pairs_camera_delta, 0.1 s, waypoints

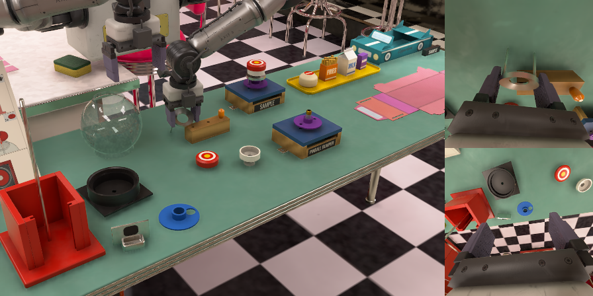R -176 -164 1083, -2 85 52, 81 -29 51, 94. L -105 -81 1419, -4 82 57, 90 -22 38, 58. Camera 731, 2 -85 -52

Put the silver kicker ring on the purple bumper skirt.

R: position x=+0 y=+0 z=+0 | L: position x=+9 y=-43 z=-27 rotation rx=-0.1 ry=+0.6 rz=+0.3 grip=-4
